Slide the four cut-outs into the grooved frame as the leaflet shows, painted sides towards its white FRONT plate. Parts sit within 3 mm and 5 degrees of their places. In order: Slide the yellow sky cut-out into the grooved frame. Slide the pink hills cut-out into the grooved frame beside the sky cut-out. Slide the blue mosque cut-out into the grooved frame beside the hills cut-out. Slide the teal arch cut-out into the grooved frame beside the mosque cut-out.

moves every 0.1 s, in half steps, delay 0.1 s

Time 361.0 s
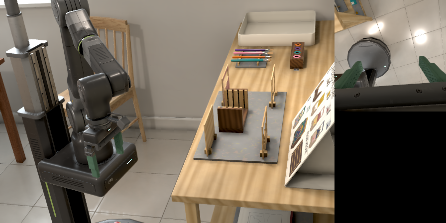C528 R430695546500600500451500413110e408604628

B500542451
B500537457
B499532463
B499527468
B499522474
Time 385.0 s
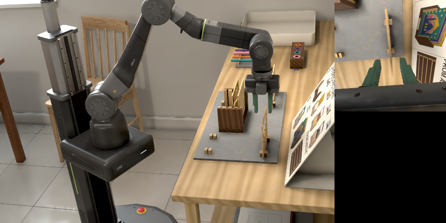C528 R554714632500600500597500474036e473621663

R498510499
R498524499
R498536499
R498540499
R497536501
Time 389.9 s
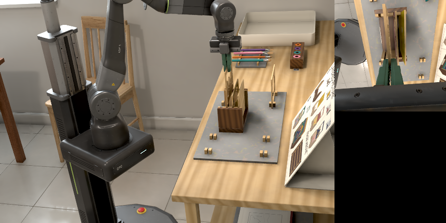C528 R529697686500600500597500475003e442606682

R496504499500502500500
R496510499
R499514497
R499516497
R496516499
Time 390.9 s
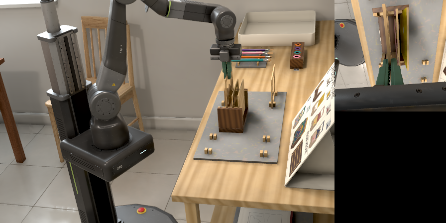C528 R529705686500600500597500474003e445606682

R498550499
R498554499
R498552499
R496540499500500500500
R496526499
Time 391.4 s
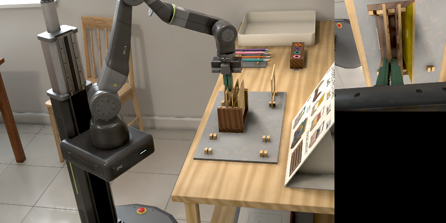C528 R529719686500600500597500474003e451609684

R498512499
hold
hold
R499500497500500500510
hold
hold
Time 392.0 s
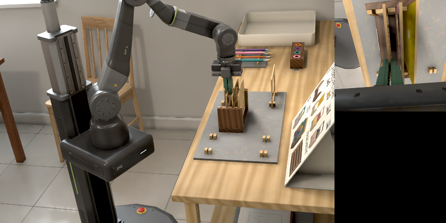C528 R529721686500600500597500474003e453610684

hold
hold
hold
R498490499
R498478499
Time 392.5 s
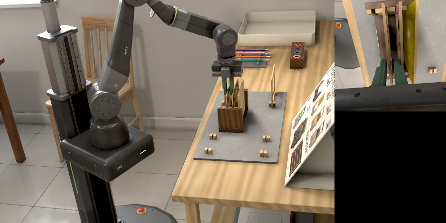C528 R529721686500600500597500474013e453610684

R504460506
R518444515
R540448530
R566468546
R581488558500500500523
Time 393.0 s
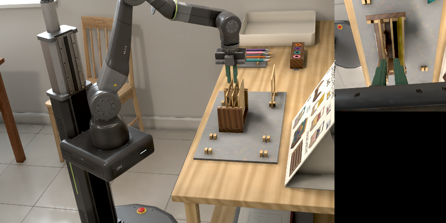C528 R535710690500600500597500474013e451609685

R586496562
R584500561
R584504561
R584508561
R584510561
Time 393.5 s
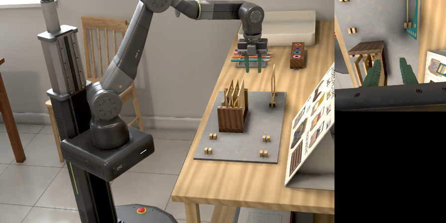C528 R559710707500600499597500474036e470620694

R575512556
R564512547
R547512535
R530510524
R515506512
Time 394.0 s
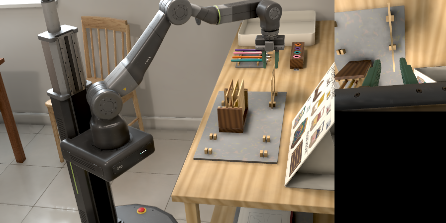C528 R576713720500600499597500474036e486637703

hold
R498500499
hold
hold
R498504499
R498514499
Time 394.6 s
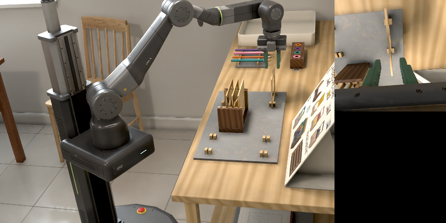C528 R577714721500600500597500474036e487639704

R498528499
R498536499
R498538499
R498534499503498499500
R496526500
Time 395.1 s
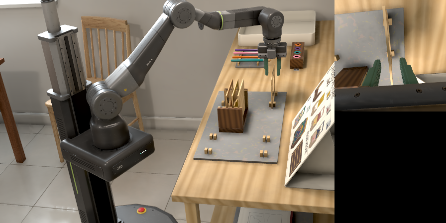C528 R577723721500600500597500474036e489641704

R496514499500500500500
R497506501
hold
hold
R498498499501500498464
hold
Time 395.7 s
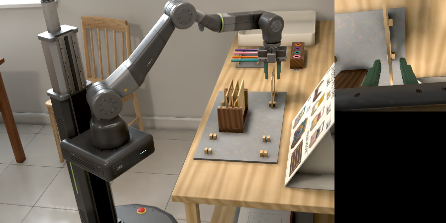C528 R577726721500600500597500475036e489642705

R496498499500500500500
hold
hold
R498498499
R498496499
R498484499
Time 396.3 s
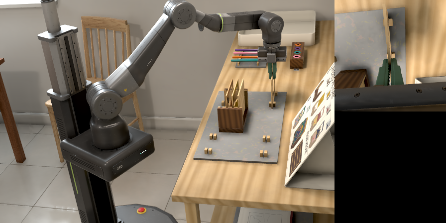C528 R577726721500600500597500475003e489641704

R498468499
R496442499
R493422497
R483406489
R470404483
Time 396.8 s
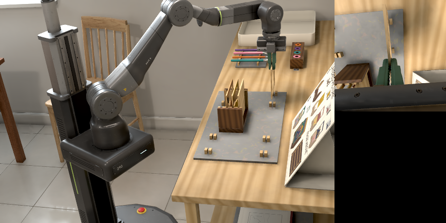C528 R577713721500600500597500475003e487638703

R457406473
R444416466
R436426461
R427436456
R422448452
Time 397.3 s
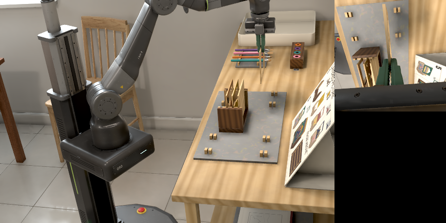C528 R563691712501600501597499475003e474624697

R416456450
R415466447
R411474446
R410488445
R411500446
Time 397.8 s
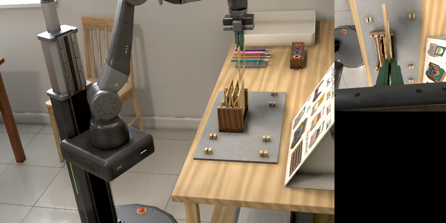C528 R541682698501600501597500475003e452610687

R417520448
R428538454
R453554472
R479558488
R495548496
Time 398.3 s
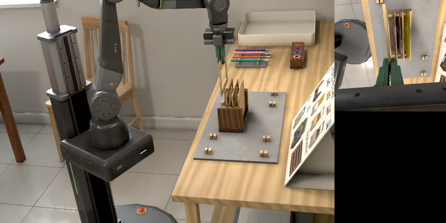C528 R524691688500600500597500475003e436604681

R499532497
R496514499
hold
hold
hold
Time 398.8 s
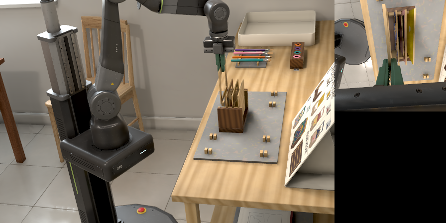C528 R524697687500600500597500475003e437604681

R500502500
R500506500
R498510499
R498512499
R498516499
R498518499
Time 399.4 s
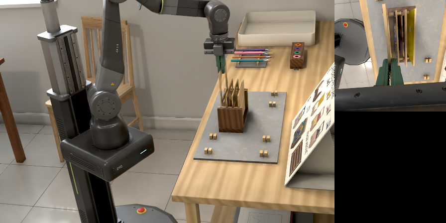C528 R524699687500600500597500475003e438604682

R498518499
R498518499
R498522499
R496526499
R497538497
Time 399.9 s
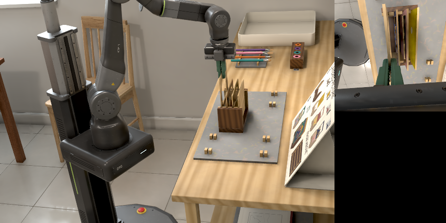C528 R524704688500600500597500475003e441605682

R499550497
R498556499
R498554499
R498542499
R498526499
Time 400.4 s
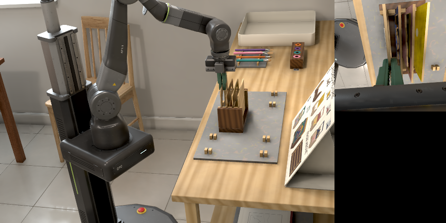C528 R524718688500600500597500475003e447607684

R498512499
hold
hold
R498500499500502500510
hold
hold
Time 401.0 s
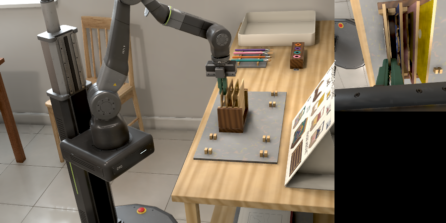C528 R524721688500600500597500474003e449608684

hold
R498492499
R498478499
R497458497
R498436495
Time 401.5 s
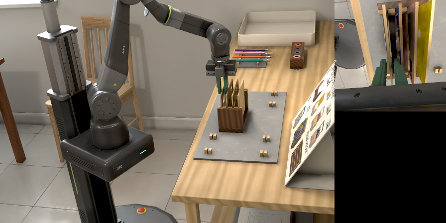C528 R524720688500600500597500474013e448608684

R495418485
R492410471
R489416462500500500540
R489430462500500500540
R490450471500500500540
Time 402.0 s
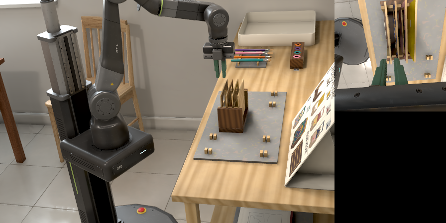C528 R522699682501600501597500474013e437604680

R494466481500500500540
R495480490500500500534
hold
hold
hold
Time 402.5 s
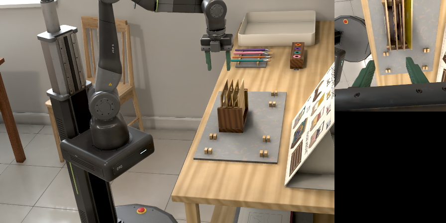C528 R521691678501600501597499474060e433603678

hold
hold
hold
hold
hold
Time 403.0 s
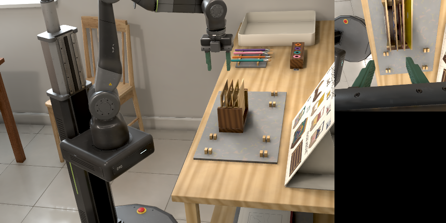C528 R521691678501600501597500474060e433603678

hold
hold
hold
hold
hold
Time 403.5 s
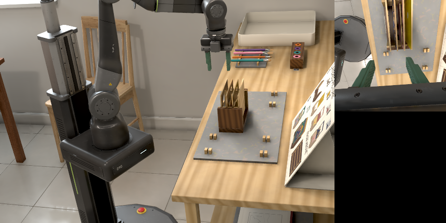C528 R521691678501600501597500474060e433603678

done
